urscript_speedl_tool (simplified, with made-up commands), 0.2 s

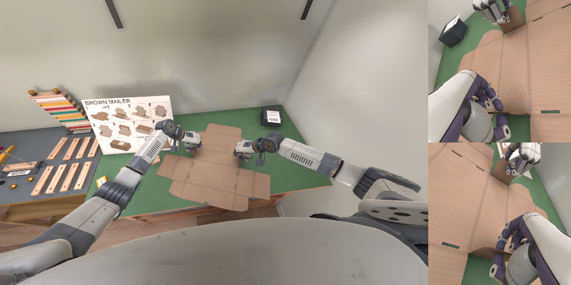R 138 664 374, 0 100 0, -89 0 46, 0, tips 18 34 106, 21 49 106, 6 47 71, -10 40 60, -21 41 54. L -104 664 427, 0 100 0, -97 0 -26, 1, tips 17 -31 107, 20 -48 105, 6 -46 71, -10 -40 61, -21 -40 55. Base. Head -9 54. Camera 704, 0 81 58, 100 0 0

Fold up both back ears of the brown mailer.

right: speedl(in_tool([0.000, 0.000, 0.000, 0.00, 0.00, 0.00]), a=5)
right: rq_move(255)
right: set_thumb([0.000, 0.000, 0.000])
right: set_index([0.000, 0.000, 0.000])
right: set_middle([0.000, 0.006, -0.007])
right: set_ring([0.000, 0.000, 0.000])
right: set_little([0.001, -0.001, -0.007])
left: speedl(in_tool([-0.004, -0.004, 0.002, 0.00, 0.00, 0.00]), a=5)
left: rq_move(255)
left: set_thumb([0.000, 0.000, 0.000])
left: set_index([0.000, 0.000, 0.000])
left: set_middle([0.000, -0.005, -0.011])
left: set_ring([0.000, 0.000, -0.009])
left: set_little([-0.003, 0.001, -0.008])
set_base([0.000, 0.000, 0.00])
set_head([0.00, 0.00])
